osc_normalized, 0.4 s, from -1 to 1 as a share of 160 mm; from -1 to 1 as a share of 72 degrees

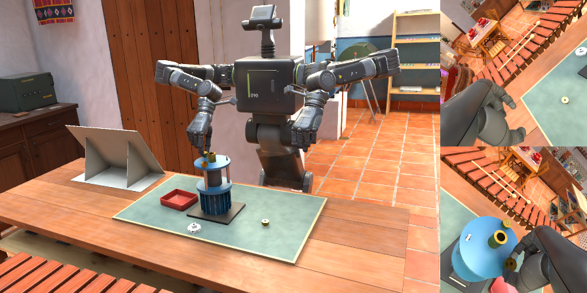R 537 -42 1073, 0 -1 -100, 100 4 -1, 9, tips 16 30 124, 15 64 125, 6 44 65, -10 41 58, -22 41 52. L 534 312 1113, 0 0 -100, -99 15 0, 21, tips 14 -22 124, 15 -73 126, 6 -43 73, -10 -41 66, -21 -39 59. Base. Camera 1572 613 1519, -82 -47 -33, -47 88 -7

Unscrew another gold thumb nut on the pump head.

[-0.002, -0.003, 0.000, -0.001, -0.005, 0.255, 0.83, 0.005, -0.059, 0.014, -0.006, 0.056, 0.014, 0.000, 0.004, 0.008, 0.000, 0.000, 0.000, -0.003, 0.001, 0.003, 0.000, 0.000, 0.000, 0.000, 0.000, 0.000, 0.57, 0.000, 0.000, 0.000, 0.000, 0.000, 0.000, 0.000, 0.000, 0.000, 0.000, 0.000, 0.000, 0.000, 0.000, 0.000, 0.000, 0.000, 0.000]
